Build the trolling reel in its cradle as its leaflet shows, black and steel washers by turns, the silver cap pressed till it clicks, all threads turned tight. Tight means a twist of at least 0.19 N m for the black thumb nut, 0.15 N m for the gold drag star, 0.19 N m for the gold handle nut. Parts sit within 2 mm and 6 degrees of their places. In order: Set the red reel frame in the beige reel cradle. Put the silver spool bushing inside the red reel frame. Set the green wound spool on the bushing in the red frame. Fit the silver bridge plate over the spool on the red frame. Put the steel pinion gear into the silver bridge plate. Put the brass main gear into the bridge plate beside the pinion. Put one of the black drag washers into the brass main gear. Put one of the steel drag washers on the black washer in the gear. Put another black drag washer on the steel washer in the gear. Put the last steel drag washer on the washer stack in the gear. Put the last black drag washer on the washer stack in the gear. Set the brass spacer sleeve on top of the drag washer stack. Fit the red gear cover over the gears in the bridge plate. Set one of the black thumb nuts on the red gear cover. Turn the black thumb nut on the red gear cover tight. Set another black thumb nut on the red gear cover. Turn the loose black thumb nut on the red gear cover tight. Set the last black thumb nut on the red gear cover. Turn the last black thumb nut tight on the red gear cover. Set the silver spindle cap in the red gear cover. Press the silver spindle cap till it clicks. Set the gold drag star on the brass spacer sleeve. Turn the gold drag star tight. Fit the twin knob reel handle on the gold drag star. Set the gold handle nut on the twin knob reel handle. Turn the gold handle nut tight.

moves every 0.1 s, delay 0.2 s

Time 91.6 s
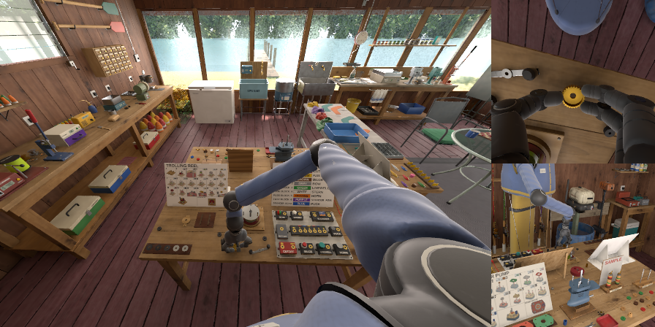C539 R489727351499600500402500482028t500473658i515522661m485524661e580597385

R519448547500484499500m500490495
R521447554500479499500
R522448558500477499500
R522450557500477499500e532460494
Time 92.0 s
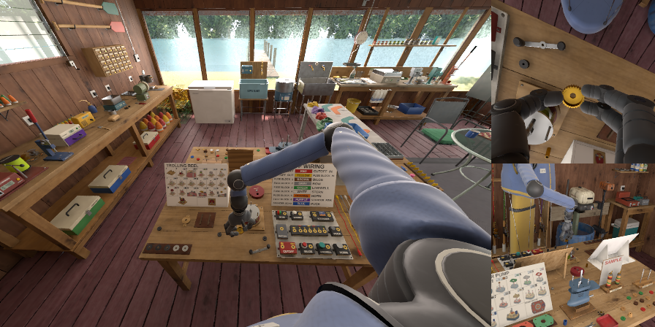C539 R495706367500600501406500465028t500473658i515522660m485523661e589580388

R520461549500481499500i500494497m500491496e525468494
R515474540500487500500e517478495
R509492524500493499500
R504504511
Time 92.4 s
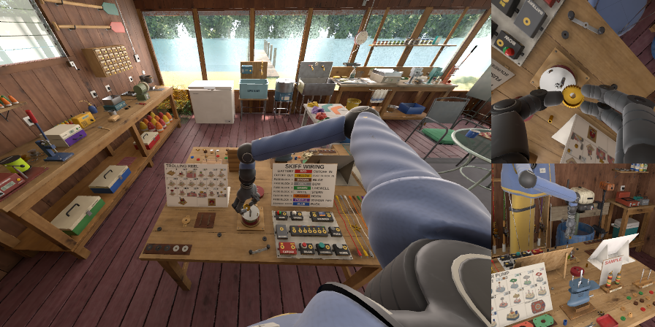C539 R503688389500600500421500439028t500473659i515522660m485523660e602564386

R500509502t500508496m500492496
R499507499t500506497i500496498m500494497
R499504498
R500503498
